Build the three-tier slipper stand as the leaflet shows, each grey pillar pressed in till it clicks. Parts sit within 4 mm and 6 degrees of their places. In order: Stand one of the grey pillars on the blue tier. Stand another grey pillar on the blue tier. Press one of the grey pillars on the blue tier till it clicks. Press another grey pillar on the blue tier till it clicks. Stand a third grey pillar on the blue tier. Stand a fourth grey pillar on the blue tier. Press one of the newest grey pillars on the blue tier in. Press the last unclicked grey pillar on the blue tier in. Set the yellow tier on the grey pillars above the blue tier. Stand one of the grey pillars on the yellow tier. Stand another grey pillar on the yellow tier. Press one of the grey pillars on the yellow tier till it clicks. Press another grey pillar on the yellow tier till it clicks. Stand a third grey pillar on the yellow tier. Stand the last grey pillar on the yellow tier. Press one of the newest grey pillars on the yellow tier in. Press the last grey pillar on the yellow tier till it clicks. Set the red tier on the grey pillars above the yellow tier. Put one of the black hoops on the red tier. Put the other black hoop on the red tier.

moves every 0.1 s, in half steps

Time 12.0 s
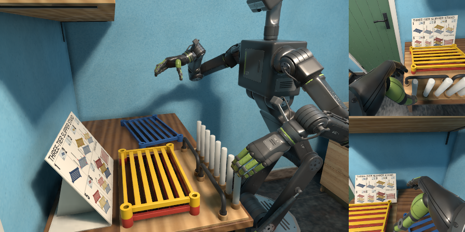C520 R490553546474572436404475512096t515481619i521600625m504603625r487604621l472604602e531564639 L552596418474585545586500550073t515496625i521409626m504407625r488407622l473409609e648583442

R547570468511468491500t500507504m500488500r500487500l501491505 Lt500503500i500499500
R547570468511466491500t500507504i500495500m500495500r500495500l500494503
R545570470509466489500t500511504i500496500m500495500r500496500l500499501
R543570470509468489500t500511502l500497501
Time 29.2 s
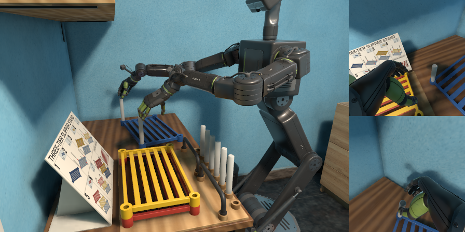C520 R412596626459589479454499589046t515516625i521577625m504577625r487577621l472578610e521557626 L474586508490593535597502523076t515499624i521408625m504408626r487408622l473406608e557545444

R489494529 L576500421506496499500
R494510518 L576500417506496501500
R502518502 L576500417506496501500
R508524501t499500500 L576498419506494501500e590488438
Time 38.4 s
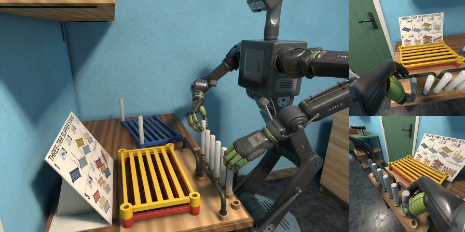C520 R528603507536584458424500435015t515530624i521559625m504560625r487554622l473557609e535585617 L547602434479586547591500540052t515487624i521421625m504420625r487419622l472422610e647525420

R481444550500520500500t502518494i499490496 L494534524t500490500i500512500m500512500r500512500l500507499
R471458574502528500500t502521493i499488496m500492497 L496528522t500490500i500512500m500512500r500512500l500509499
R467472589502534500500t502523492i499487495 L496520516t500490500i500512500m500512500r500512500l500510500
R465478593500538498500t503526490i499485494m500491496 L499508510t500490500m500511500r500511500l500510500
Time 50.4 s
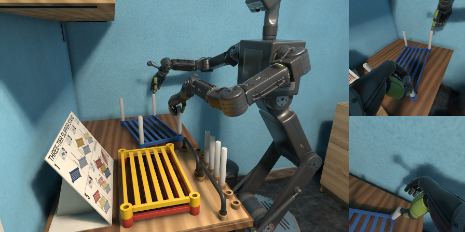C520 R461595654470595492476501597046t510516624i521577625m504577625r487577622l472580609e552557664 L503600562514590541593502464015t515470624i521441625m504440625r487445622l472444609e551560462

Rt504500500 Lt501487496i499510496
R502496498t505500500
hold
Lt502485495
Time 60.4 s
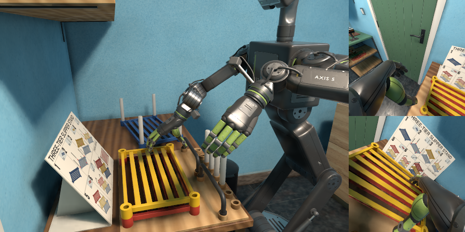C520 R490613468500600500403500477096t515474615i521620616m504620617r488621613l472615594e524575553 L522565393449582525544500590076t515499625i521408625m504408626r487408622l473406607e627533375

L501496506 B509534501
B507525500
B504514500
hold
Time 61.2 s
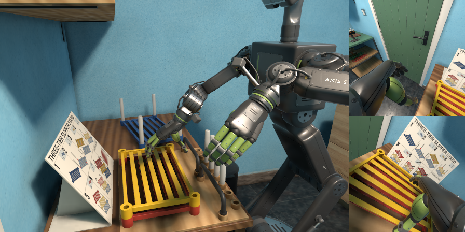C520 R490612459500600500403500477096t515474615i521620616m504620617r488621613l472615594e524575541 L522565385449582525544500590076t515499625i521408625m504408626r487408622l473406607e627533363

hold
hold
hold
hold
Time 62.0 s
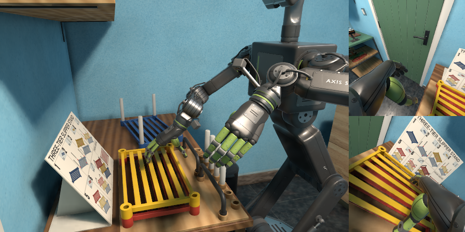C520 R489619459500600500403500477096t515474615i521620616m504620617r488621613l472615594e525577541 L522565384449582525544500590076t515499625i521408625m504408626r487408622l473406607e627533363

R498556502 L502498502
R498546502
R500534502
R502528502
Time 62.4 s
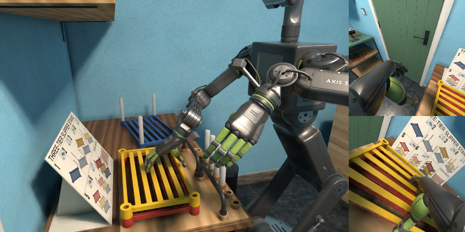C520 R489629459500600500403500477096t515474615i521620616m504620617r488621613l472615594e528580541 L522565384449582525544500590076t515499625i521408625m504408626r487408622l473406607e627533363

R502526502
R502514502
R502502502
hold
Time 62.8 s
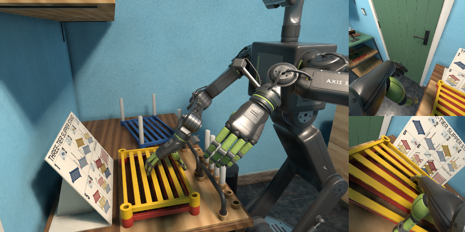C520 R489632459500600500403500477096t515474615i521620615m504620617r488621613l472615594e529582541 L522565384449582525544500590076t515499625i521408625m504408626r487408622l473406607e627533363

hold
Ri500494504m500495504r500494504l500495504
hold
Ri500499500m500494503r500495504l499495504
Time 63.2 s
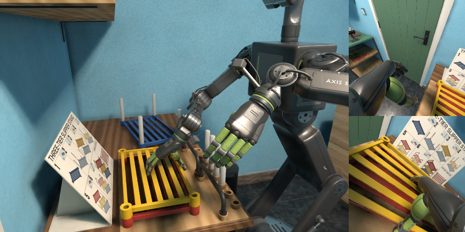C520 R489632459500600500403500477096t515474615i521618617m504616621r488617616l473609599e529582541 L522565384449582525544500590076t515499625i521408625m504408626r487408622l473406607e627533363

Rt500501501i500497501m500499500r500499500l499498501
Rt500516507i499489505m500495501r500497501
Rt501532510i499480507m500490502r500494502
Rt503544509i499474508m500486502r500493502
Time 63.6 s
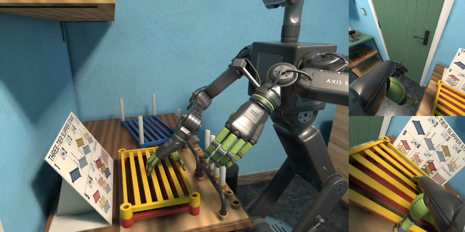C520 R489632459500600500403500477096t515479618i521616618m504614621r488616616l473605602e529582541 L522565384449582525544500590076t515499625i521408625m504408626r487408622l473406607e627533363

Ri499474507r500493502
R502500502500500500500t502543507i499472508m500485503l499501499
Rr500494502
hold
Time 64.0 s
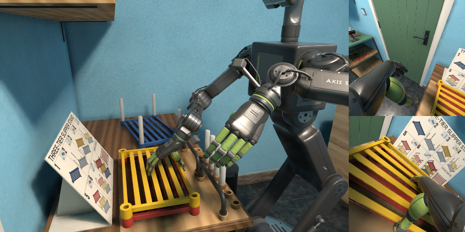C520 R489632459500600500403500476096t516480618i521616618m504613621r488615616l473603603e529582541 L522565384449582525544500590076t515499625i521408625m504408626r487408622l473406607e627533363

R502498502
R502488502
R500472502t500541507e488486499
R497450508e481478504
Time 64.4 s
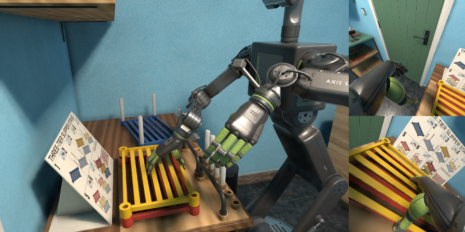C520 R489628459500600500403500477096t517480618i521616618m503613621r487615616l473603603e528581541 L522565384449582525544500590076t515499625i521408625m504408626r487408622l473406607e627533363

R496432518e480474516
R495418534500498500500
R491410551500496502500t498541506m501485502
R487410565500494502500
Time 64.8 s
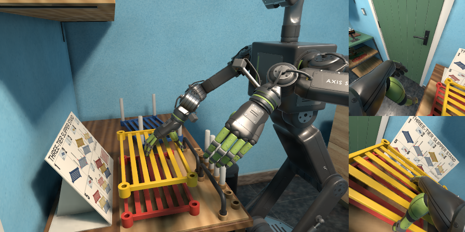C520 R487612467500600500403500475096t517481619i521616618m503613621r487615616l473603603e524575548 L522565384449582525544500590076t515499625i521408625m504408626r487408622l473406607e627533363

R487412567500494500500t497539506i500472508
R484416573500494500500t496537506l499502499
R484424577500494500500t496535506e489460565
R481434587500494502500t495534506i500472508e498462576
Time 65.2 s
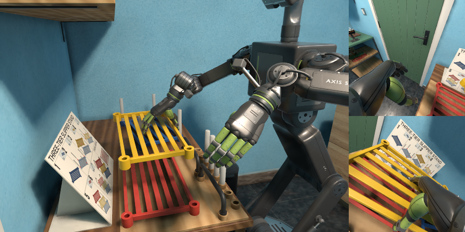C520 R483595483500600500404500470096t516481619i521617618m503614621r487616616l472605602e521568562 L522565384449582525544500590076t515499625i521408625m504408626r487408622l473406607e628533363

R480446594500494502500t495532506i500473508m501485503r501494502l500499500e508468581
R480460600500492500500t495530505i500474507e519474586
R479476604500492500500t496528505i499475507m501486502e529476589
R477488604500492500500t496526505i499476507
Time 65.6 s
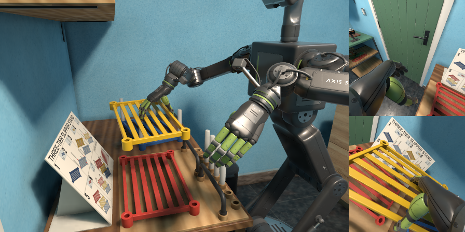C520 R478589505500600500406500465096t515481619i522617618m504614621r488616616l472604602e525561581 L522565384449582525544500590076t515499625i521408625m504408626r487408622l473406607e628532363

R477494606500492500500l500499501
R479494604500492502500t496527505i499475507m501485502
R479496604500492502500
R477496602500492502500
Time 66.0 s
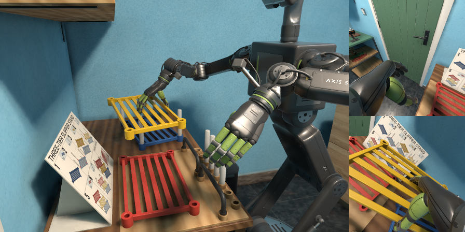C520 R472588527500600500409500459096t515481619i522617618m504614621r488616616l472604602e534557598 L522565385449582525544500590076t515499625i521408625m504408626r487408622l473406607e628532363

R478496598500494502500
R483496583500494502500i499474508r500493503l500498501
R488496559
R495496534
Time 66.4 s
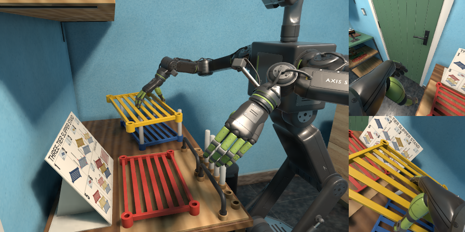C520 R468588543500600500410500456096t515481619i522617618m504614621r488616616l472603603e542552608 L522565385449582525544500590076t515499625i521408625m504408626r487408622l473406607e628532363

R499496514m501484503r500492503
Rt497526505
hold
Rt497524505m501485502
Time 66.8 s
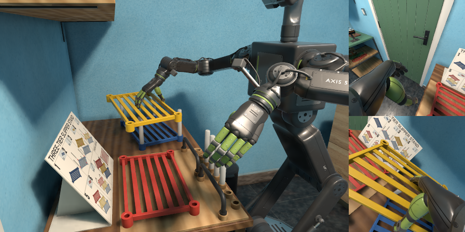C520 R468588544500600500410500456096t515481619i521617618m504614622r488616616l472603603e543551609 L522565385449582525544500590076t515499625i521408625m504408626r487408622l473406607e628532363

hold
R502494500500498502500
Rt497523505i499475507
hold
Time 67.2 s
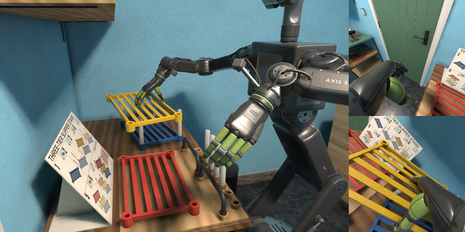C520 R468588544500600500411500455096t515480619i521616618m504614622r488616616l472603603e543551609 L522565385449582525544500590076t515499625i521408625m504408626r487408622l473406607e628532363

B499497500
B496488500
Rt497527506i499475507r501492503l500499501 B493476499
Rt497528506i499474507m500485502 B489463499
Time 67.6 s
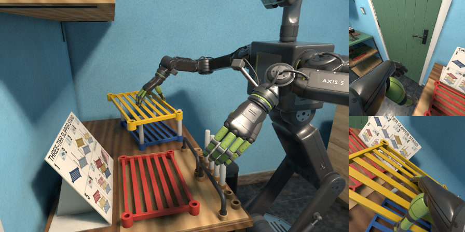C520 R468588550499600501411500455096t515480618i521616618m504613622r488615617l472603603e543551614 L522566390449582525544500590076t515499625i521408625m504408626r487408622l473406607e628532368

R503500514t497529506l500498501 B486453499
Rt498529506r500491503 B484447499
R502496504498500500500 B483444498
B483444498
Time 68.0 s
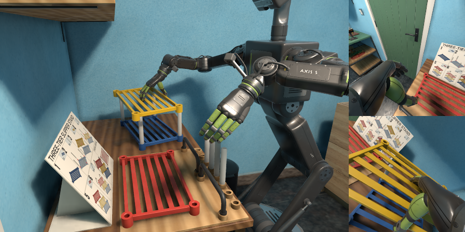C520 R470588577500600500410500456096t516480618i521616618m503613622r487615617l472602604e545551638 L523565418449582525545500590076t515499625i521408625m504408626r487408622l473406607e628532391

R503494494 B485448499
B487456499
B489465499
B493476499
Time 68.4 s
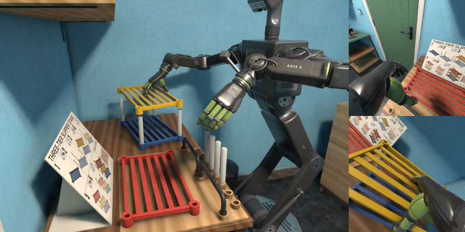C520 R471589597500600499410500456096t516480619i521616618m503613622r487615617l472602604e546552658 L523565437449582525545501589076t515499625i521408625m504408626r487408622l473406607e629532412

Rt496527505m501485502r501492503 B497489500
hold
hold
Rt495525505i500475507r501491503
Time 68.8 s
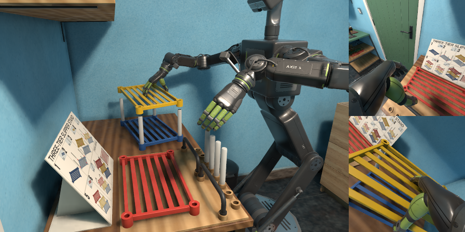C520 R471588596500600500410500456096t516480619i521616618m503613622r488615617l472602604e546552661 L523566436449582525545500590076t515499625i521408625m504408626r487408622l473406607e629532415

hold
hold
hold
hold
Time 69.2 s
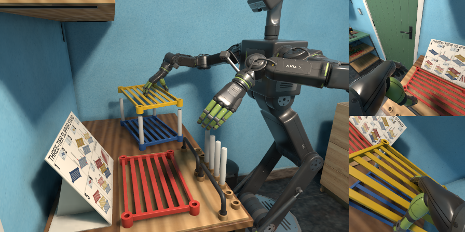C520 R471588597500600500410500456096t516480619i521616618m503613622r488615617l472602604e546551661 L523565438449582525545500589076t515499625i521408625m504408626r487408622l473406607e629532415

hold
hold
R500508500496500502500t495524505m501486502l501498501
R500520502492498501500
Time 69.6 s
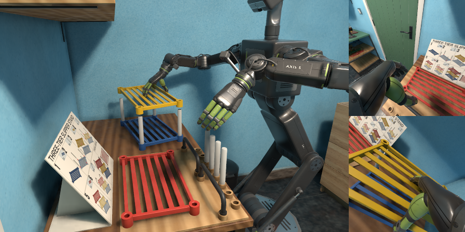C520 R471590597500600498410499456096t516480619i522616618m504613622r488615617l473602604e547552661 L523565437449582525545500589076t515499625i521408625m504408626r487408622l473406607e629532415

R500524502490498499500
R500520502
R502516502496500502500
R502514500t495526505l500499501
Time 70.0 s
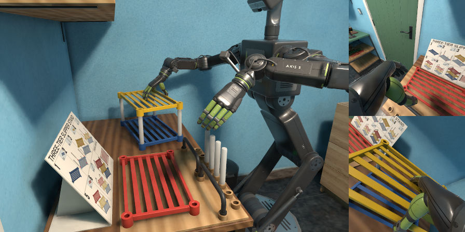C520 R470595597501600494411498455096t516480619i522616618m504613622r488615617l473601604e548553662 L523565437449582525545500589076t515499625i521408625m504408626r487408622l473406607e629532415

R502512500
R502512498
R502512500t495527505i499474507m501485502
R502512500t495528506l499499500
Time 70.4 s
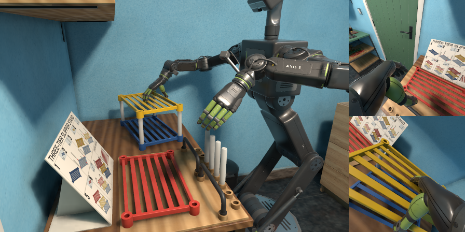C520 R470599597501600494411498455096t516480619i521616618m504613622r488615617l473600604e549554662 L523565437449582525545500589076t515499625i521408625m504408626r487408622l473406607e629532415

R502508500
hold
hold
R502500500500500498500t499515505i500487505m500492502r500496502
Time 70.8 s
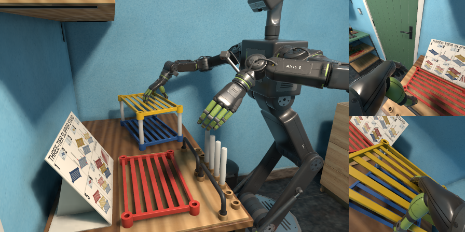C520 R470599597501600494411498455096t515479618i521616618m504613622r488615617l473599605e549555662 L523565437449582525545500589076t515499625i521408625m504408626r487408622l473406607e629532415

Rt500501500i500500501m500500501r500500501l500501500
Rt500498499i500502499m500502499r500502498l500502499
Rt500497498i500503497m500504497r500503497l500503498
Rt499495497i500503496m500506494r500504496l499508495
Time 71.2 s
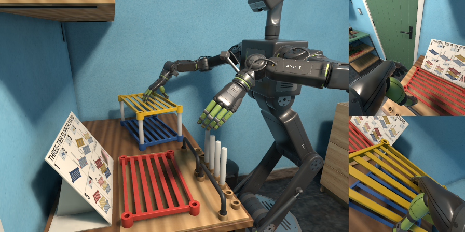C520 R470600597501600494411498455096t516476617i522620616m504617620r488618615l473603603e549555661 L523565437449582525545500589076t515499625i521408625m504408626r487408622l473406607e629532415

Rt499496497m500506495r500504497l499514490
Rt496498498i499500500m500503498l500512491
Rt499500498l500507494
Rt500502501i500501500m501500500l499503497
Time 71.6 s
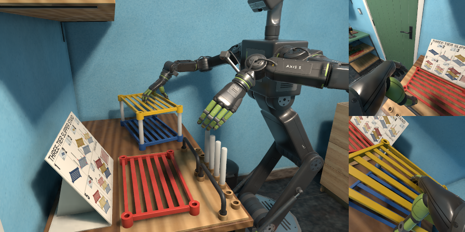C520 R470600597501600494411498455096t514475615i521621615m504620617r488621612l472616593e548555661 L523565437449582525545500589076t515499625i521408625m504408626r487408622l473406607e629532415

Rt501505502i500499500m500498500r500495504l500497503
R500484500t501506503i500497501m500497501
R502458500t501498500i500499501m500501500r500501499l499503498
R502444500t500496499
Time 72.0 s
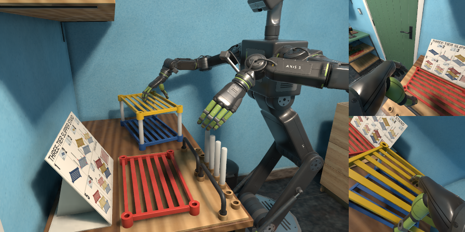C520 R470594597501600494411498455096t515476616i521620615m504619617r488619614l472615594e548554662 L523565437449582525545500589076t515499625i521408625m504408626r487408622l473406607e629532415

R502450500t500496498
R502464500l500502498
hold
hold
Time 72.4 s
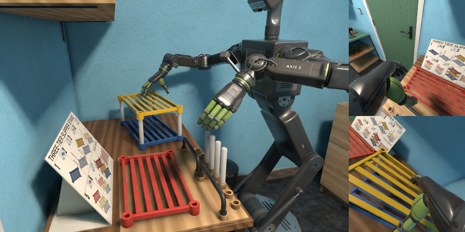C520 R470588597501600494411499455096t515473615i521620615m504620617r488621612l472616594e547552662 L523565437449582525545500589076t515499625i521408625m504408626r487408622l473406607e629532415

hold
hold
hold
R504498498
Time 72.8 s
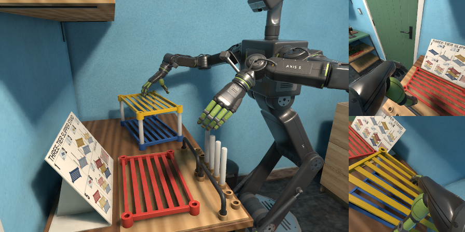C520 R470589597501600494411499455096t515473615i521620615m504620617r488621612l472616594e547552662 L523565437449582525545500589076t515499625i521408625m504408626r487408622l473406607e629532415

hold
hold
hold
R514494479496498498500t500508505i500487508m500488508r500488508l500489508 L508508503500508500500
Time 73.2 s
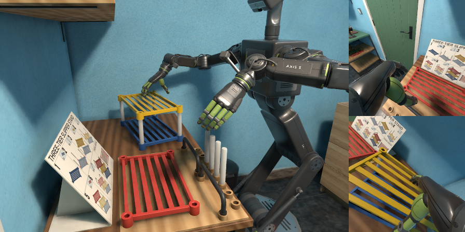C520 R471589596502600494411499455096t515474615i521620616m504620617r488621613l472615594e547552662 L523565437449582526545500589076t515499625i521408625m504408626r487408622l473406607e629532415

R529488452494494495500t500512507 L516518503498516500500
R541482430492492495500i500486507m500487506r500488507l500489507 L524528504498524500500
R548480414489492493500t500506504i500487504m500486502r500487503l500490506 L528536505498530500500
R551480408489492491500t500505502i500490502m500488501r500488501l499495503 L530540505498534498500
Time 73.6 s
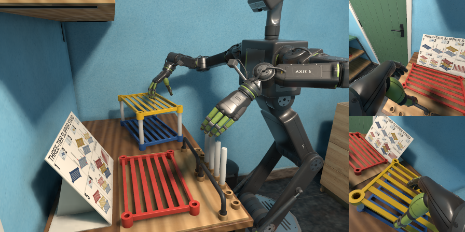C520 R480585580507599487413500450096t515486622i521600625m504601625r488602622l473597606e544554658 L528573439456583534562501578076t515499625i521408625m504408626r487408622l473406607e637529416

R551480408489492491500t500512502i500493500m500489500r500488500l499496502 L528538507498534498500
R551484410487490491500t500511502i500495500m500495500r500495500e469512465 L527538509498534498500
R551488408487490491500t500509501i500496500m500497500r500496500 L527540509498534498500
R553492407487492491500t500505501 L527538509498534500500
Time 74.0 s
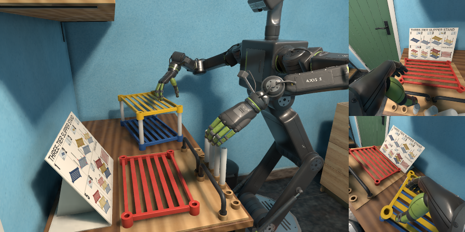C520 R491582559515597479417501444080t515498624i521593625m504593625r488594622l472594607e537558650 L534582441468584543580501560076t515499625i521408625m504408626r487408622l473406607e643525418

R553498407489492491500t500515501i500492501m500495500 L529540509498534500500
R551504408489490491500t500506501i500497501m500499500 L529540507498534498500
R551508410487490491500t500513500i500493500m500496500 L528538507498532498500
R551516410487492491500t500494499i500504499m500502500 L525534508498530500500
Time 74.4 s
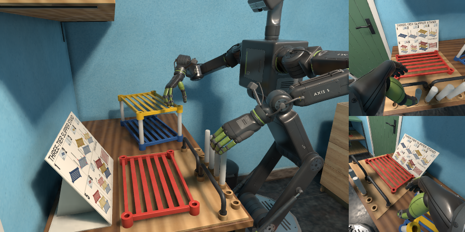C520 R503584539524593472421502439063t515510625i521586626m504590625r488593621l472594607e532564638 L540591443480585549592500538076t515499625i521408625m504408626r487408622l473406607e644523419

R551520410487492493500 L521532510498528500500
R550526412489490493500 L517524508498522500500
R548530414489492491500 L511514507498516500500
R548532414487492491500 L508506505
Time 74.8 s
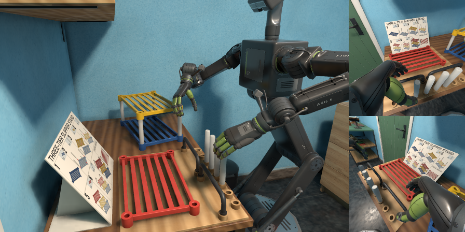C520 R514590518532589466425502434076t515502624i521592625m504592625r488593621l472594607e530573624 L544596444487586550597500525076t515499625i521408625m504408626r487408622l473406607e643525418

R548532414487492493500
R548532418489492493500
R543530424491492493500
R534522443492494495500e506518456
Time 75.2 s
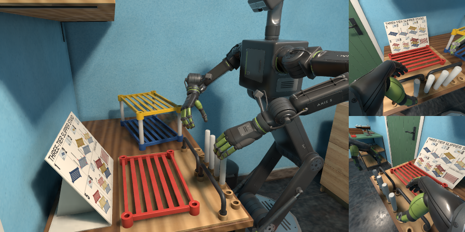C520 R524597501539584462430501429076t515501624i521592625m504592625r488593621l472594607e532581610 L544596444487586550597500524076t515499625i521408625m504408626r487408622l473406607e643525418

R522514462494498497500
R512506483496500498500
hold
hold
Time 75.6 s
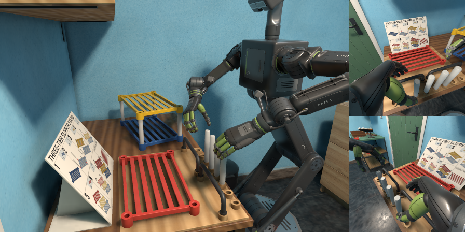C520 R527598497541583461430500429076t515501624i521592625m504592625r488593621l472594607e533582607 L544596444487586550597500524076t515499625i521408625m504408626r487408622l473406607e643525418

hold
hold
hold
hold
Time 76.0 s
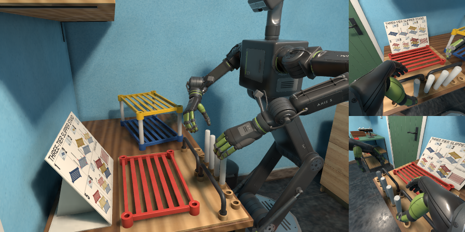C520 R527598497541583461430500429076t515501624i521592625m504592625r488593621l472594607e533582607 L544596444487586550597500524076t515499625i521408625m504408626r487408622l473406607e643525418

R502498504
hold
hold
hold
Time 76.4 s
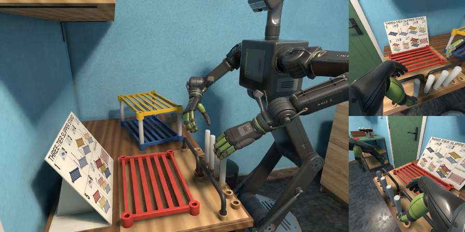C520 R527598497541583461430500429076t515501624i521592625m504592625r488593621l472594607e533582607 L544596444487586550597500524076t515499625i521408625m504408626r487408622l473406607e643525418

R508512497t500512500i500487500m500488500r500488500l500489502 L499514512t500489500i500512500m500512500r500511500l500517502
R515528489 L496530524
R520538484t500511500i500488500m500488500r500488500l500487501 L495540528t500490500i500512500m500512500r500511500l500513500
R520538484t500510500i500488500m500488500r500488500l500489500 L495542528t500491500i500512500m500513500r500512500l500511500
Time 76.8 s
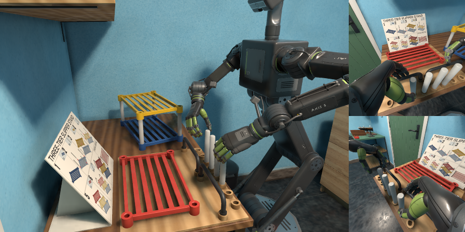C520 R530605494541583461430501429050t515514624i521578625m504579625r488579622l472580610e535585605 L543603448487586550597500524051t515488625i521422625m504422626r487420622l473424609e640527417

R519534488t500510500i500488500m500488500r500488500l500489500 L498536526t500490500i500512500m500513500r500512500l500512500
R515524491t500509500i500488500m500488500r500488500l500489500 L498526520t500490500i500512500m500513500r500513500l500512500
R508512497t500510500i500488500m500487500r500488500l500488500 L499512512t500489500i500512500m500511500r500513500l500505500
Rt500510500i500495500m500494500r500495500l500494500 Lt500489500i500506500m500506500r500506500l500504500
